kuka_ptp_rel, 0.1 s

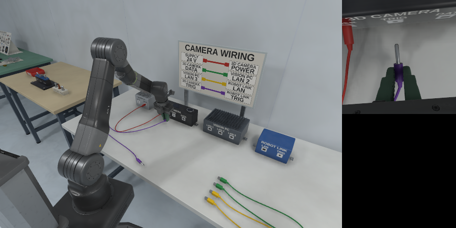R joints 4 44 84 -3 42 15, 618 -108 57, 19 -5 -98, -27 -96 0, 12. Torso joints 455. Base. Camera -287 -492 727, 78 30 -54, 35 -94 -2

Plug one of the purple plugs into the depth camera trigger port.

PTP_REL {A1 0.06, A2 0.63, A3 -0.84, A4 0.03, A5 0.20, A6 -0.09}
GRIP(0.0)
